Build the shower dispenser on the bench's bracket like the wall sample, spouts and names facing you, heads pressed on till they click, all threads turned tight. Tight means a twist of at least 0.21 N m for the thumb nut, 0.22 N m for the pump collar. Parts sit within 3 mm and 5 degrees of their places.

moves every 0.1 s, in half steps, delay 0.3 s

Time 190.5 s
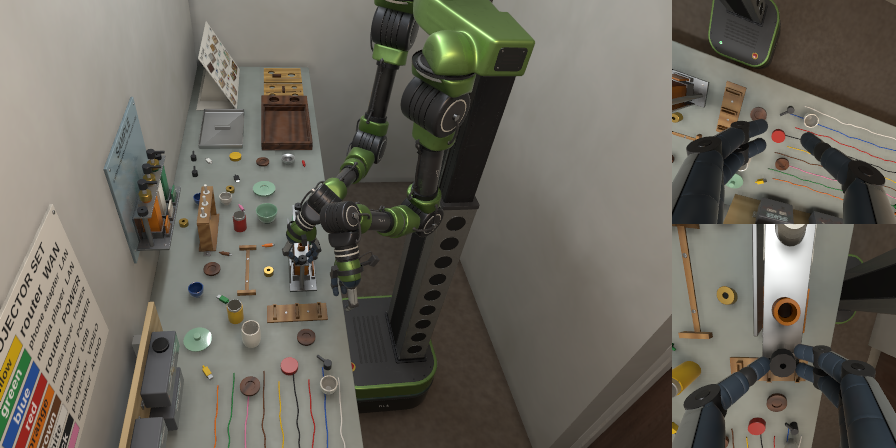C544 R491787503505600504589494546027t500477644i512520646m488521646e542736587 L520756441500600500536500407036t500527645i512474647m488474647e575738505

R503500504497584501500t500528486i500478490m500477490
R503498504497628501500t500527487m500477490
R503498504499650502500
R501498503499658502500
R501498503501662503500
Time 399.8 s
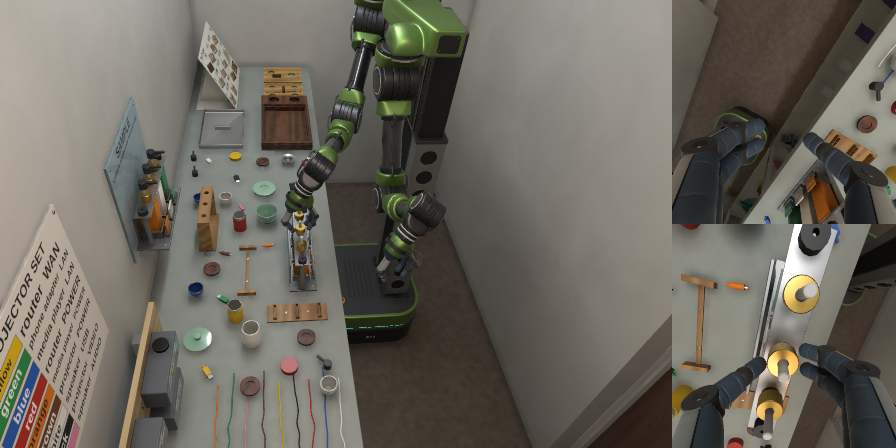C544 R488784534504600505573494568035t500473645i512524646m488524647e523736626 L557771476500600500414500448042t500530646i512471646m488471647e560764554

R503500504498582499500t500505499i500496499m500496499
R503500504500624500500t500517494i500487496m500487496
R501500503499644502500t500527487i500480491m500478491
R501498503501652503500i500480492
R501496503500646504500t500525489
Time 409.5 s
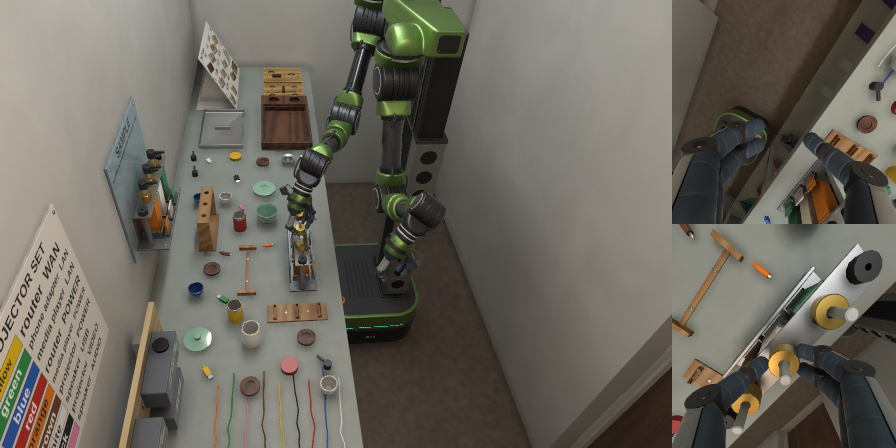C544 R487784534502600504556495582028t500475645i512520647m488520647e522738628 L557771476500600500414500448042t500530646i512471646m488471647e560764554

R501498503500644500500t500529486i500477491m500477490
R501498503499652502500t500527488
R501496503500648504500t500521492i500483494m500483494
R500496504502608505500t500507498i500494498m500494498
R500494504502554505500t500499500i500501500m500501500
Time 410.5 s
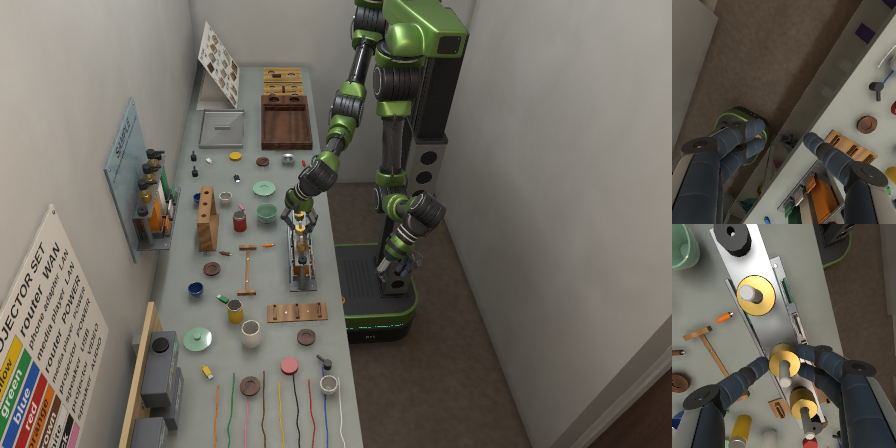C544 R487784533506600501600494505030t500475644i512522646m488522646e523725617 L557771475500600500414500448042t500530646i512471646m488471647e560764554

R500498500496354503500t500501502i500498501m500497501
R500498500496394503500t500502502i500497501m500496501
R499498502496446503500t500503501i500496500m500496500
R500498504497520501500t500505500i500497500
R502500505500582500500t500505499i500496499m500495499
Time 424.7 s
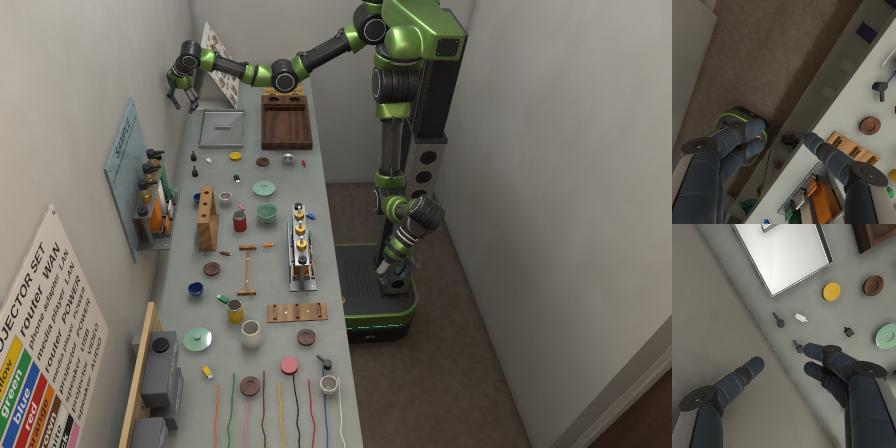C544 R368764670505600499596495471042t500470645i512529646m488529647e464731681 L557775476500600500414500448042t500530646i512471646m488471647e560770554

R503558504e500556500 L503556504e499558502
R503556504e498554499 L503556504e498558499
R503556504e498554499 L501556503e498558499
R502558501e498556499 L502558501e498558499
R502558501e498556499 L502558501e498558499
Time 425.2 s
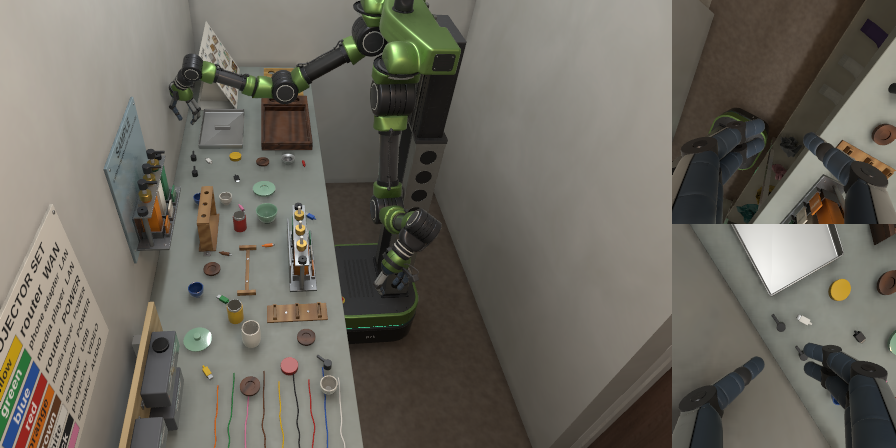C544 R368776670505600499596495471042t500470645i512529646m488529647e464742681 L557788476500600500414500448042t500530646i512471646m488471647e560781555

R502556501e498554499 L502554501e498558499
R503556504e498554499 L501554503e498556499
R503552504e497552501 L501552503e498556499
R503552504e497552501 L503552504e498556499
R501554503e498554499 L503554504e500556500
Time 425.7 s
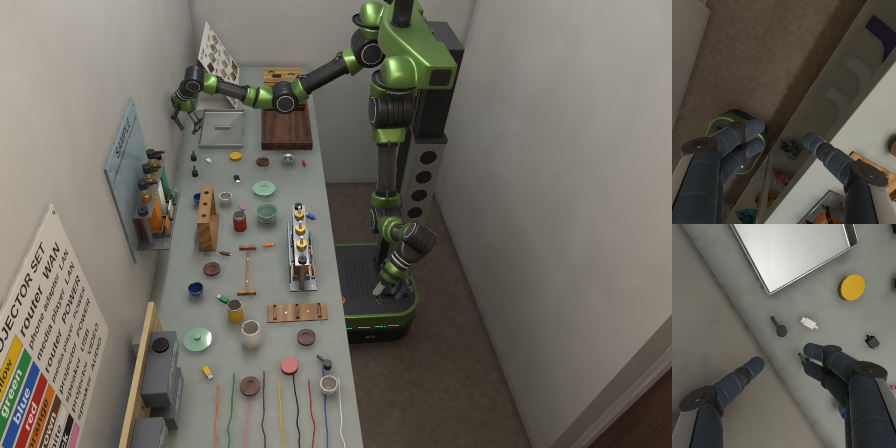C544 R368788670505600499596495471042t500470645i512529646m488529647e464754681 L557799475500600500414500448042t500530646i512471646m488471647e560793555

R502556501e498554499 L504556502e500558500
R502556501e498554499 L502556501e498558499
R504554502e498554499 L502554501e498558499
R504554502e498554499 L501554503e498556499
R503550504e498552499 L501550503e499556497
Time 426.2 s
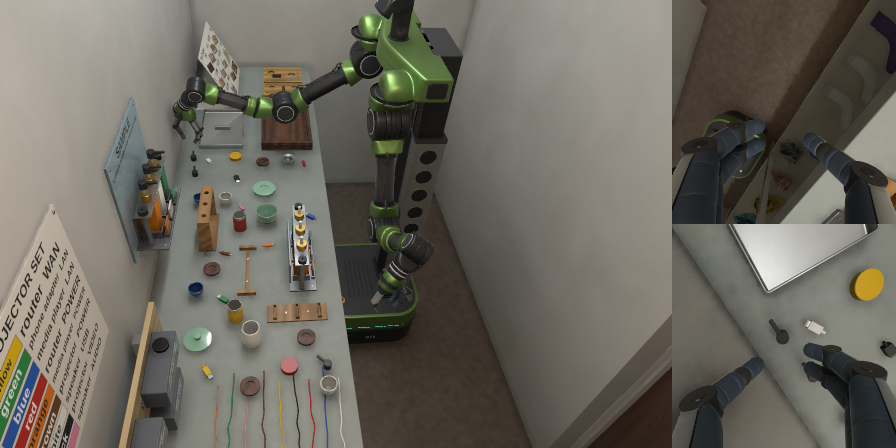C544 R368799670505600499596495471042t500470645i512529646m488529647e464765681 L557810476500600500414500448042t500530646i512471646m488471647e560804555

R501542503e496550500 L501542503e499554493
R501528503e496536500 L502528501e499540493
L502514501
hold
R504502502
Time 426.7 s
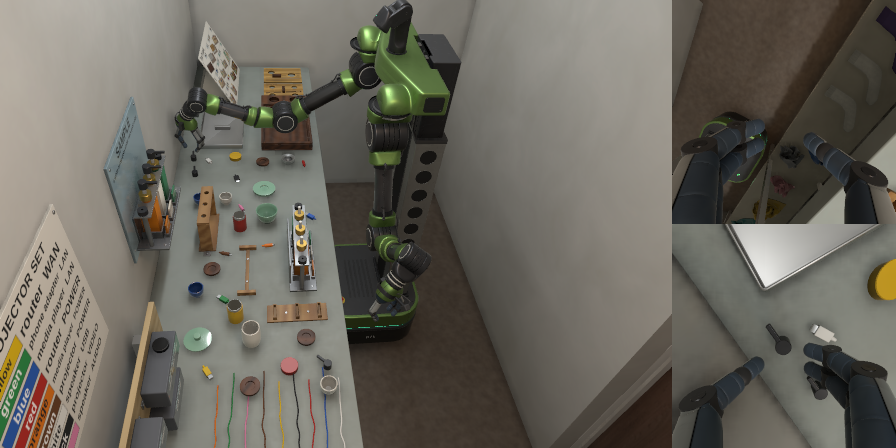C544 R368809670505600499596495471042t500470645i512529646m488529647e464775681 L557821476500600500414500448042t500530646i512471646m488471647e560815554

hold
hold
hold
R502514501500502500500
R502530501
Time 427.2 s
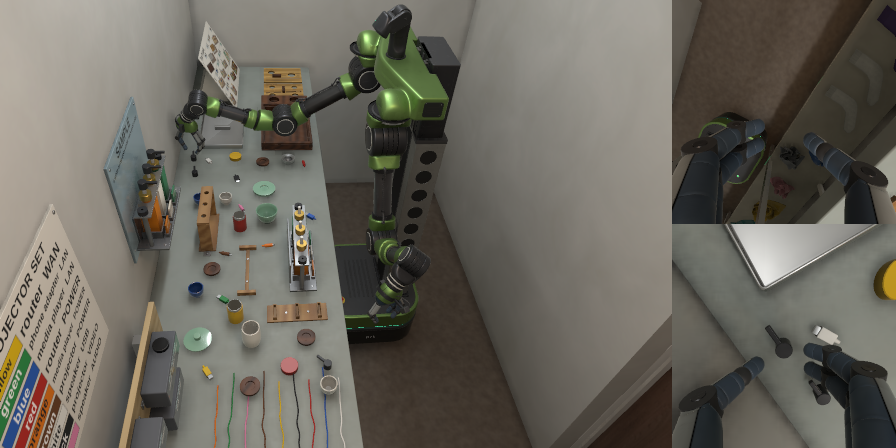C544 R368810670505600499596495471042t500470645i512529646m488529647e464776681 L557822476500600500414500448042t500530646i512471646m488471647e560816554

R502542501
R502544501
R504538502
R504530502
R503520504
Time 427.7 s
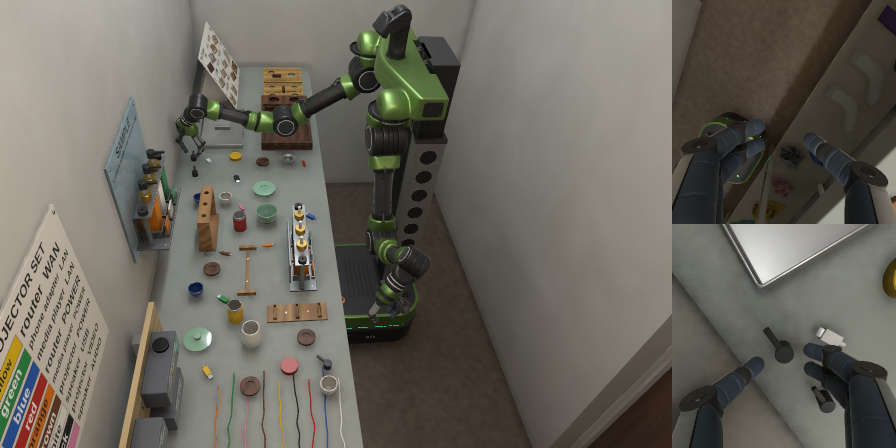C544 R368815670505600499595495470042t500470645i512529646m488529647e465778681 L557822476500600500414500448042t500530646i512471646m488471647e560816554

R501510503
hold
Rt500504500i500496500m500494499
Rt500512500i500489500m500487499
Rt500512500i500489500m500487499
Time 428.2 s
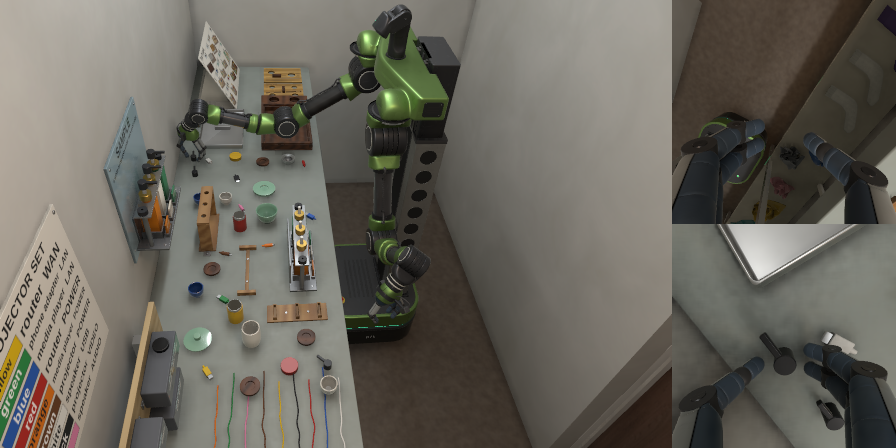C544 R368820670505600499595495470042t500470645i512529646m488529647e466779681 L557822476500600500414500448042t500530646i512471646m488471647e560816554

Rt500512500i500489500m500489500
Rt500505500i500496500m500495500
Rt500499500i500496500m500501500
Rt500507497i500496499m500495498
Rt500518492i500488496m500486495
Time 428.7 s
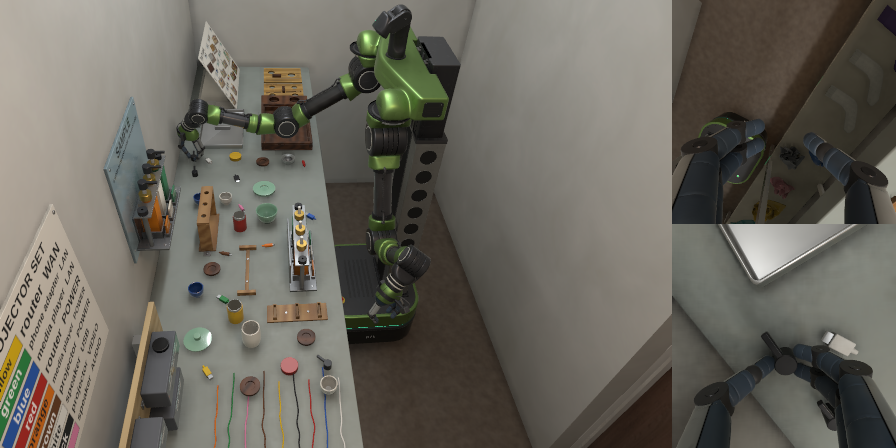C544 R368820670505600499595495470017t500482646i512517646m488517647e465779681 L557822476500600500414500448042t500530646i512471646m488471647e560816554

Rt500525488i500483493m500480492
Rt500518492i500486494m500484494
hold
Rt500516493
Ri500487495
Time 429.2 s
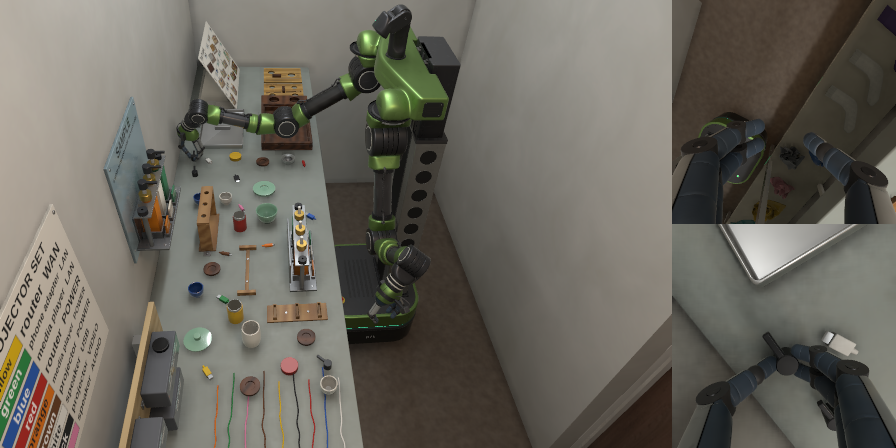C544 R368820670505600499595495470014t500485644i512516646m488516646e465779681 L557822476500600500414500448042t500530646i512471646m488471647e560816554

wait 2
R504474502 L502506483494510499500
R503450504 L503516461485524499500
R503424511499504502500 L504524437474542498500
R505412525499508502500 L506530421467556494500
R508402552499514502500 L506532417462566491500
R512396579502518501500 L504530416457572486500
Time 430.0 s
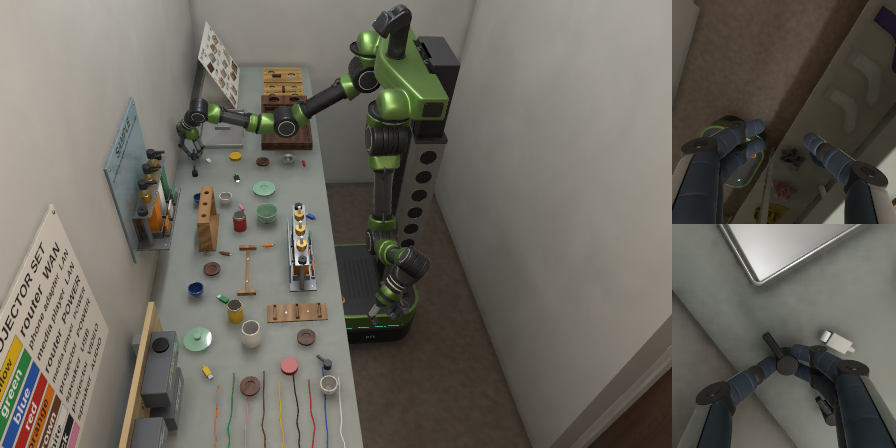C544 R368814670505600499595495470014t500485644i512516646m488516646e465778681 L557824471500600494409498458042t500530646i512471646m488471647e561815553

R515394603502522501500 L504526420458574482500
R517390618502524501500 L501522426458576477500
R516392627501526503500t500516494 L501518430458576473500
R516392631502526501500t500518493i500485494m500482493 L498516436460576469500
R516394636502526501500t500517493m500483493 L498510440462574464500
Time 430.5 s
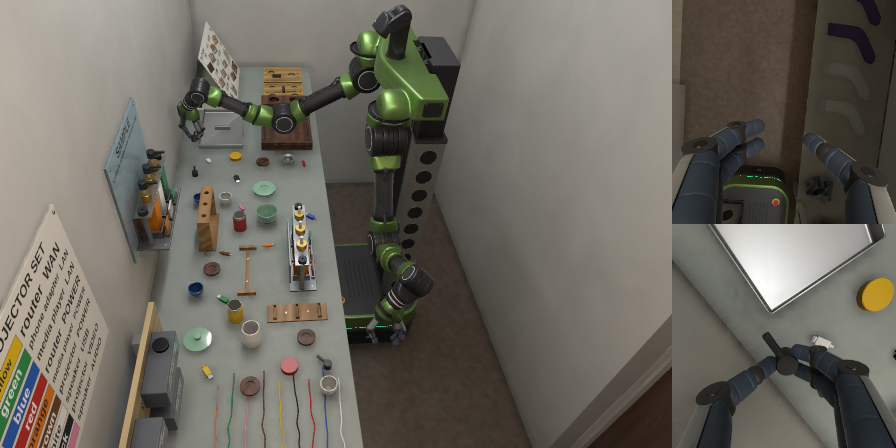C544 R370794685503600499591497459014t500485644i512516646m488516646e462774687 L558830453500595468400502504042t500530646i512471646m488471647e562813548

R515394637502526501500t500516494i500487495m500485494 L497506442463572460500
R515396637502526501500t500515494 L495502445464570456500
R515398637502526501500 L493498449466570453500
R515398637502526501500 L490492451468568449500
R515398637501526503500 L490486456472568446500
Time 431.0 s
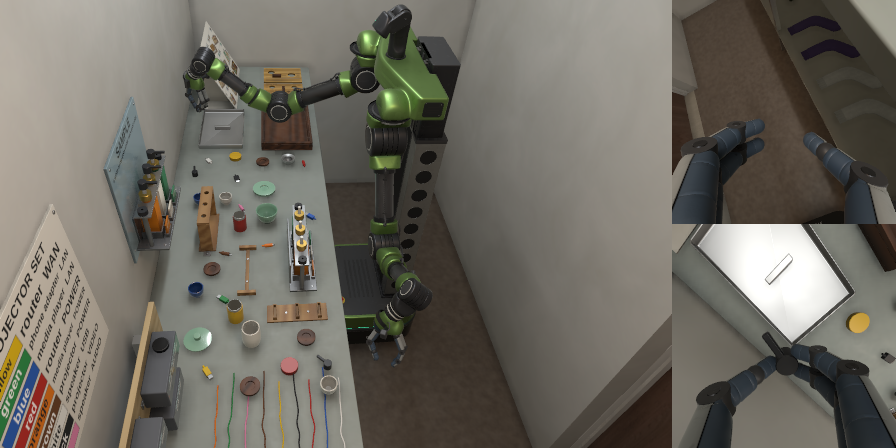C544 R372775708502600499583498445014t500485645i512516646m488516646e457766699 L557832442500584446415528544042t500530646i512471646m488471647e561811543

R513400632501524503500t500514494i500488495m500486494 L489480458474566443500
R514408623502522501500 L485472460475564441500
R513424600502516501500 L481466463478562439500
R511444574m500486495 L479460466482560436500
R508466545 L476452469485560435500
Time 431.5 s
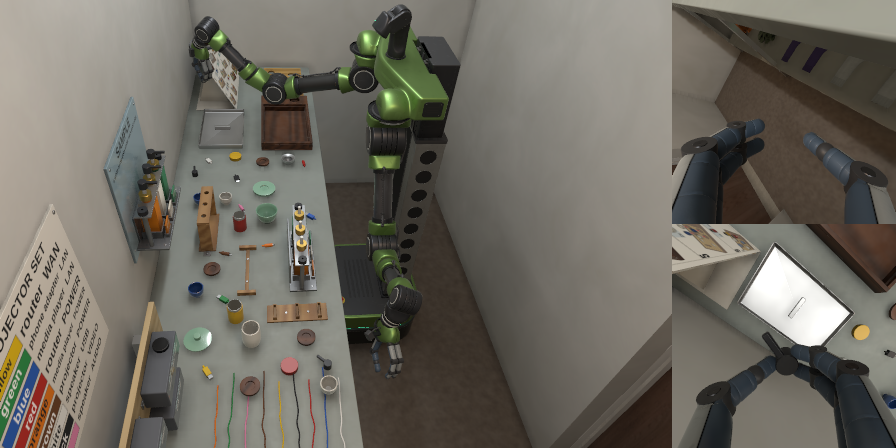C544 R375754737500600500571499430014t500485645i512516646m488515646e454752712 L555829431498570429463565566042t500530646i512471646m488471647e558809539

R505482525 L474444472490560434500
R503492511500502500500 L471434478493560433500
L466426482497560433500
L462416486499560434500
L459410492502560433500
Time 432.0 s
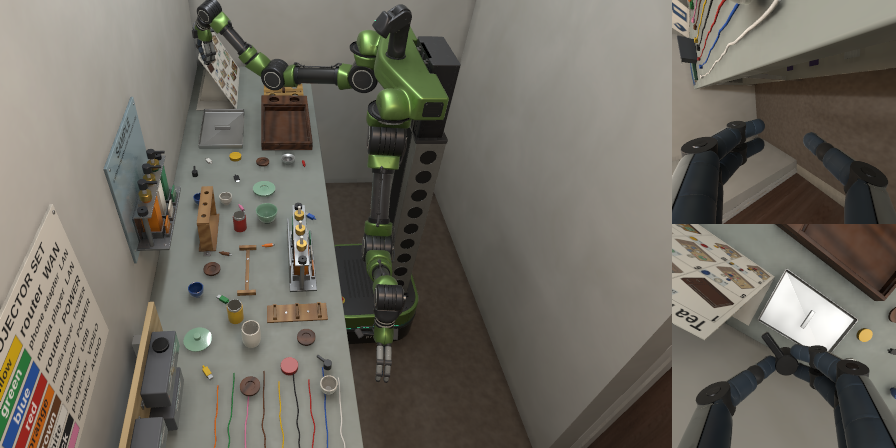C544 R376747746500600500568500427014t500484645i512515646m488515646e453745717 L551821425497564423516576563042t500530646i512471646m488471647e552806535

L454402496505560435500
L453398500507562436500
L448390504511564438500
L443386508514564440500
L439380513516566440500
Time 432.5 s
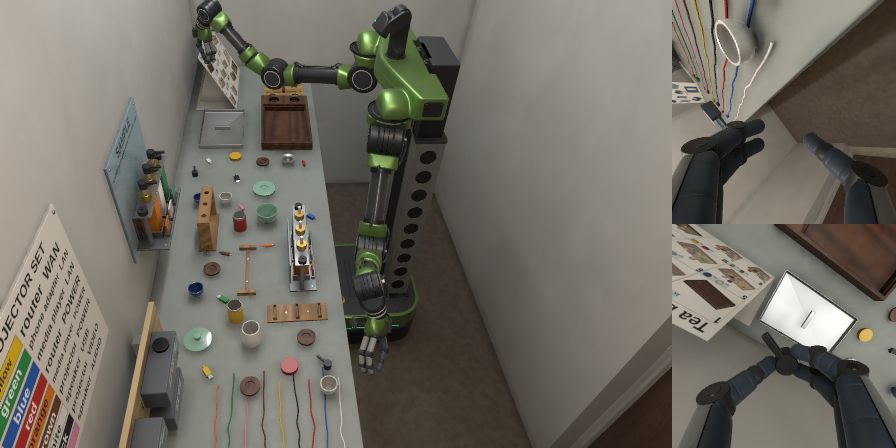C544 R376747746501600500568500427014t500484645i512515646m488515646e453745717 L542805422494566425570556544042t500530646i512471646m488471647e545801528

L434374517518568444500
L429370523519570447500
L424368527520572450500
L420368532521574452500
L413366535521576457500
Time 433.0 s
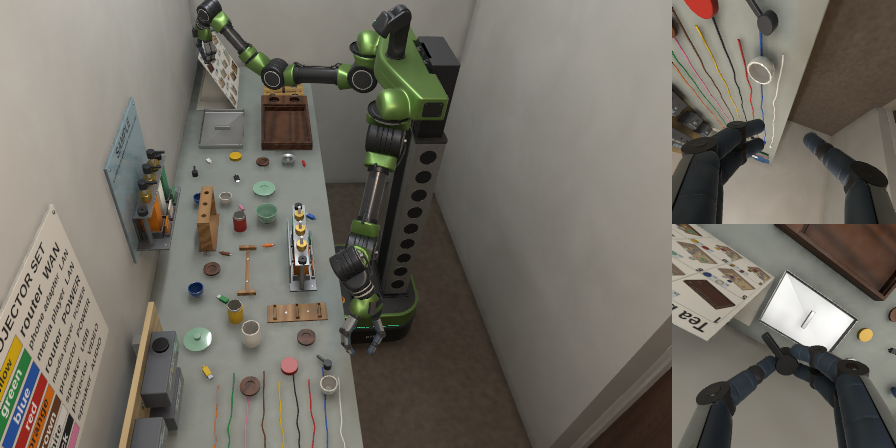C544 R376747746501600500568500427014t500484645i512515646m488515646e453745717 L529779425491577437599515504042t500530646i512471646m488471647e535792520

L406366540522578459500
L400370544522578464500
L390376548518580466500
L383382553515580472500
L376390558511580474500
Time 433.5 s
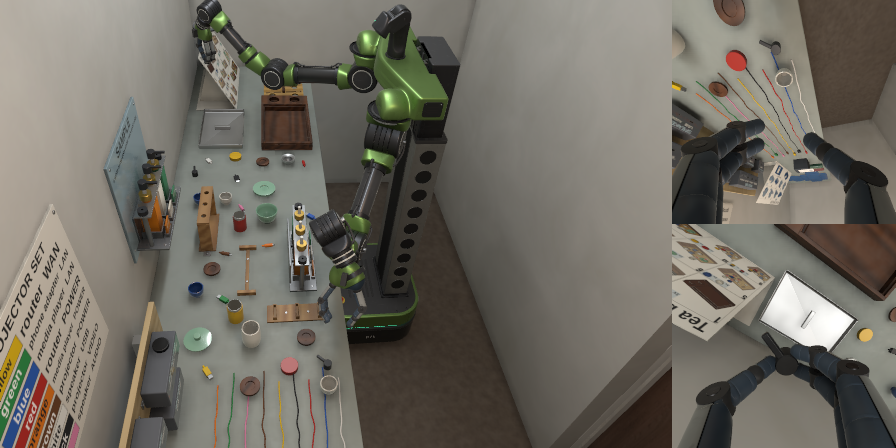C544 R376747746501600500568500427014t500484645i512515646m488515646e453745717 L513757431488587453591491459042t500530646i512471646m488471647e523776511

L371400563510578478500
L368412570506574480500
L372424570504568484500
L406446554501550489500
L446470533
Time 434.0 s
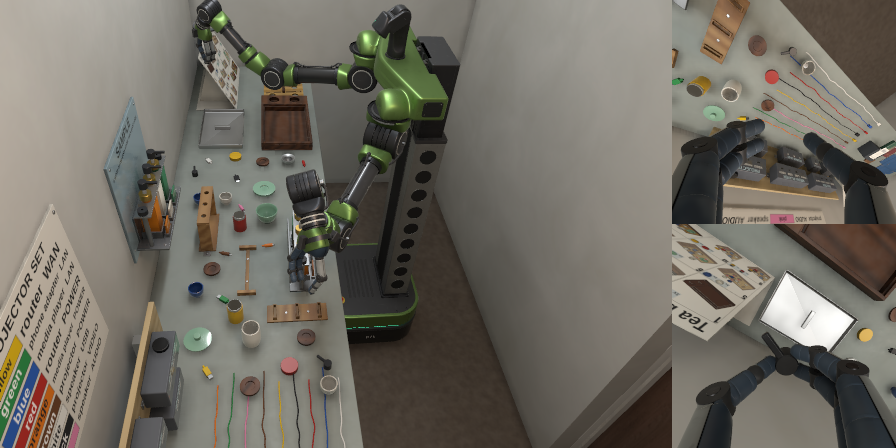C544 R376747746501600500568500427014t500484645i512515646m488515646e453745717 L486734443485594471549482415042t500530646i512471646m488471647e508759510

hold
hold
hold
R502498501
L494496506500504500500
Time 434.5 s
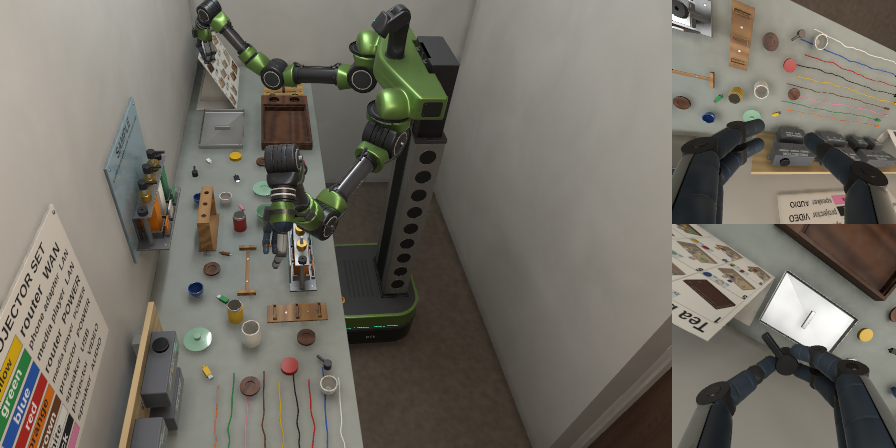C544 R376747747501600500568500427014t500484645i512515646m488515646e453745717 L474727450484595475529480406042t500530646i512471646m488471647e502754512

L457484529499520497500
L416472555499538493500
L381466582497550489500
L369470598495554488500
L366478610494552490500
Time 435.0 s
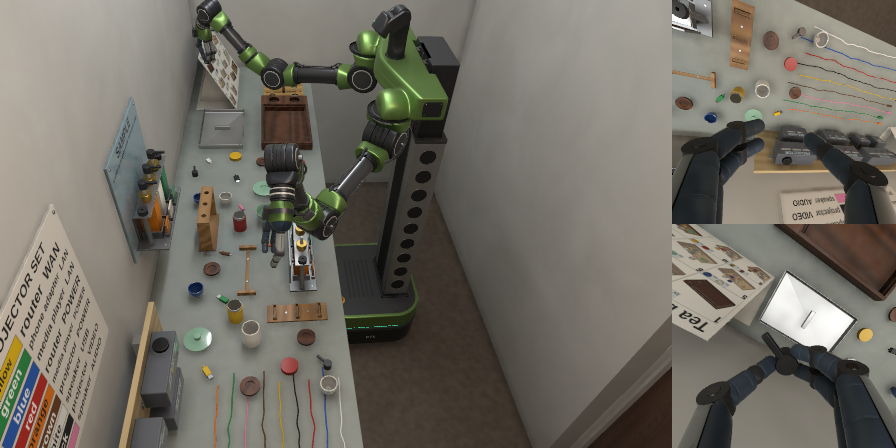C544 R376746746501600500568500427014t500484645i512515646m488515646e453745717 L471726452483595476524480405042t500530646i512471646m488471647e499752513

L373484616493550492500
L378494623493548492500
L386500629493544492500
L393508638494540490500
L400514644494538490500
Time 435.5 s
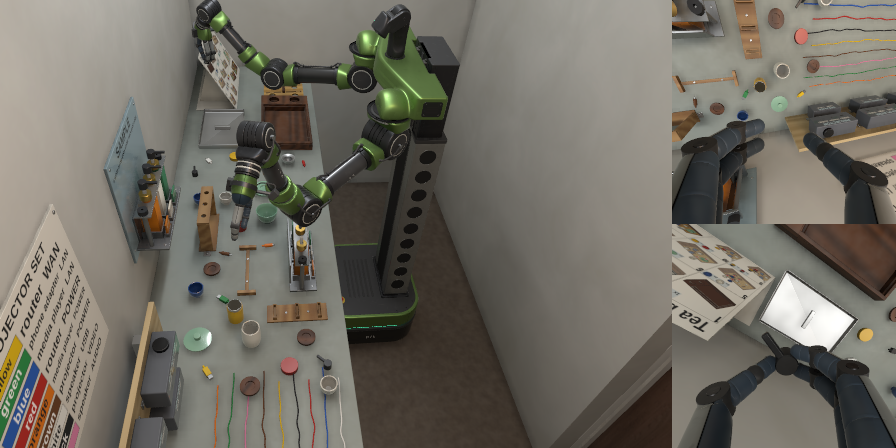C544 R376747747501600500568500427014t500484645i512515646m488515646e453745717 L445722471482596478488476404042t500530646i512471646m488471647e485750526

L409518649496536491500
L420522654496532491500
L430526657498530492500
L438530659498528492500
L446532661498526490500
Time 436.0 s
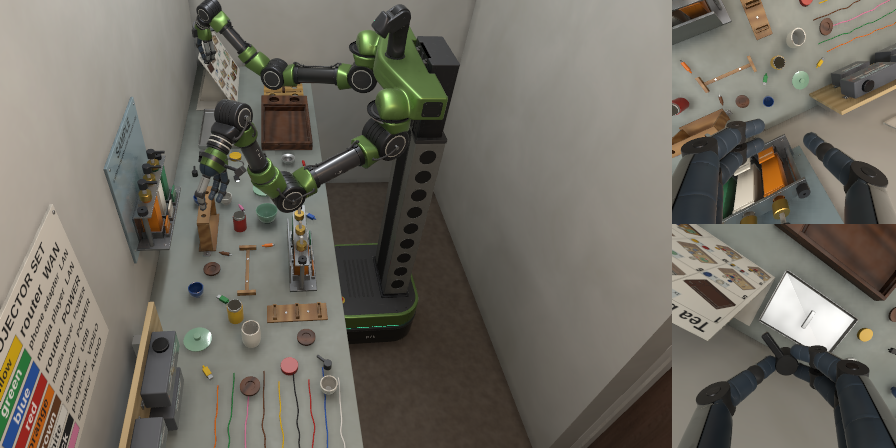C544 R376747747501600500568500427014t500484645i512515646m488515646e453745717 L423724502483596479459474412042t500530646i512471646m488471647e473753545

L450536662500526491500
L454540663500524491500
L458542664502524492500
L461546663503524490500
L463550662505522491500
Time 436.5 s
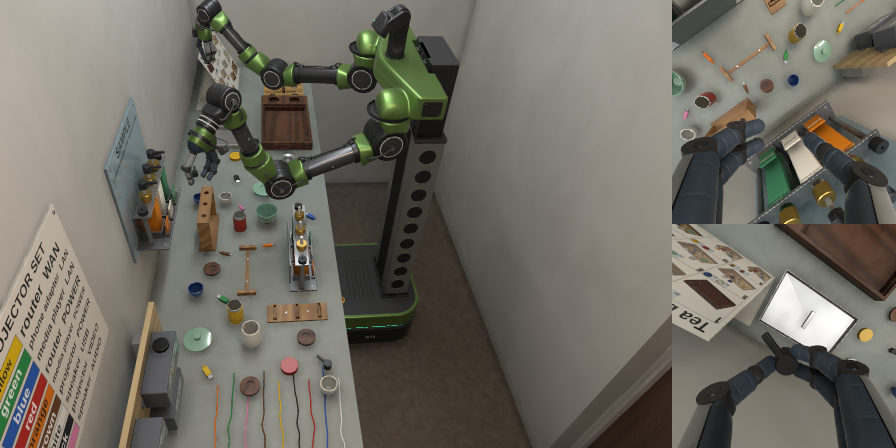C544 R376747747501600500568500427014t500484645i512515646m488515646e453745717 L411731533485597481443476422042t500530646i512471646m488471647e468758566

L464556660505522491500
L464560657505522491500
L465564656506522492500
L464568653509522491500
L462574652509522491500
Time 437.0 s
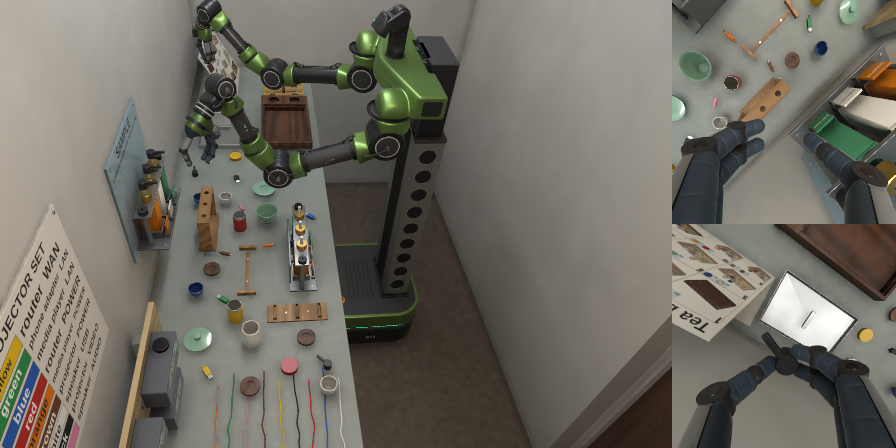C544 R376747747501600500568500427014t500484645i512515646m488515646e453745717 L404740562488598484431481430042t500530646i512471646m488471647e468763586

L459576648511524492500
L457584645511524492500
L455588639513524493500
L453594636513524493500
L453598631514526494500
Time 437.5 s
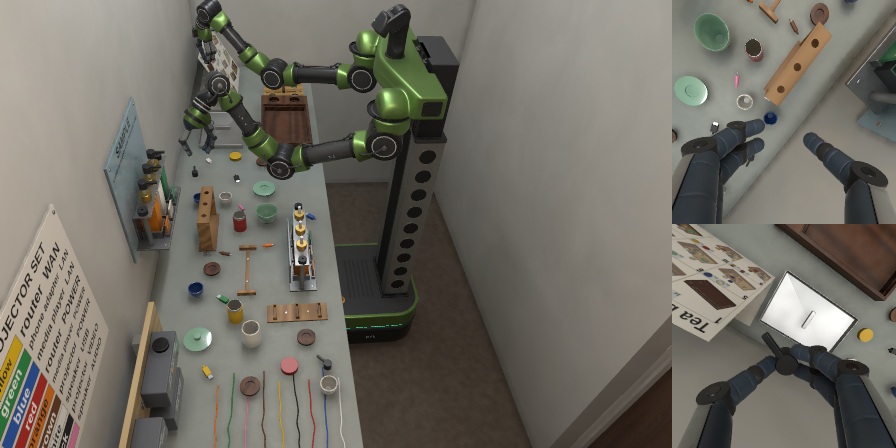C544 R376747747501600500568500427014t500484645i512515646m488515646e453745717 L396754593493599491420488441042t500530646i512471646m488471647e471767600

L449602625516526495500
L447606621518526496500
L445612616518526496500
L445614611520526497500
L449616600519526499500
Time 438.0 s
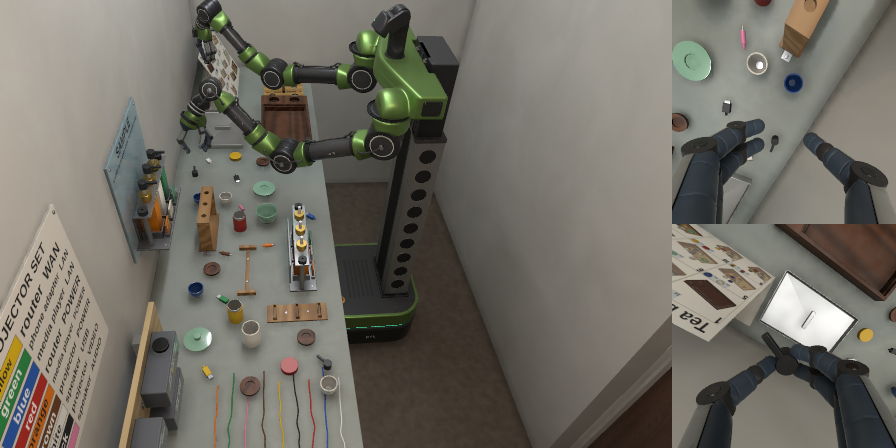C544 R376747747501600500568500427014t500484645i512515646m488515646e453745717 L386774620497600500411498455042t500530646i512471646m488471647e473767609

L456610583519526499500
L467602557515520501500
Rt500514495i500487495m500485494 L480590533511514501500
L492576514
L498562504
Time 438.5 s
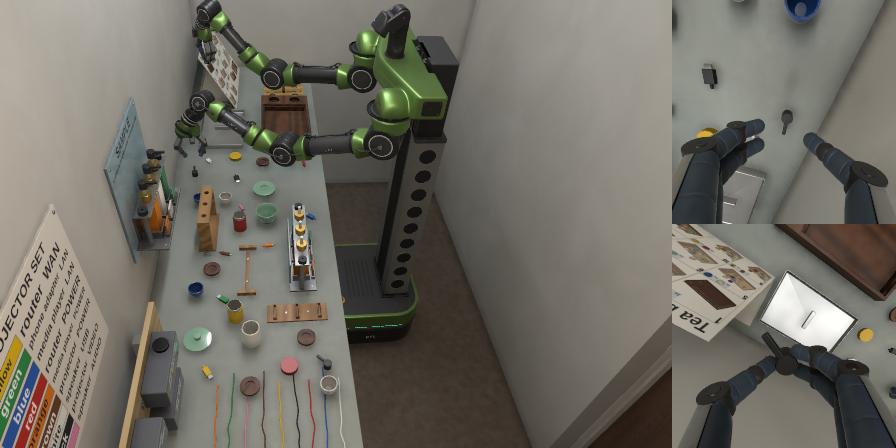C544 R376747747501600500568500427014t500484645i512515646m488515646e453745717 L376796641502599511404505471042t500530646i512471646m488471647e472762613

L501544498
L502524496
L502510496502500501500
Rt500514495i500489495m500487495
hold
